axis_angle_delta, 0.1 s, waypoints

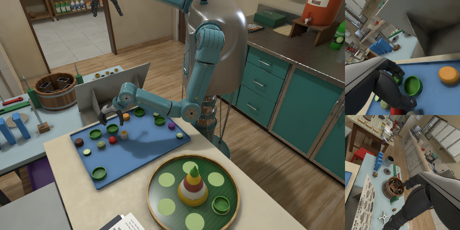R 504 35 479, 0 0 -100, 100 0 0, 96, tips 15 -12 123, 21 106 124, 4 106 125. L 504 317 62, 0 0 -100, -98 18 0, 65, tips 15 -7 124, 21 -87 125, 4 -87 125. Base. Camera 240 1146 813, -2 -76 -65, -100 3 0

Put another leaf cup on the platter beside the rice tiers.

right position: -0.1 0.0 0.0
left position: 1.1 -0.6 -0.6; rotation: -0.04 -0.39 -0.92 1.6; gripper: 6.5; thumb: 0.0 0.0 0.0; index: 0.0 0.1 0.0; middle: 0.0 0.1 0.0
base: 0.0 0.0 0.0
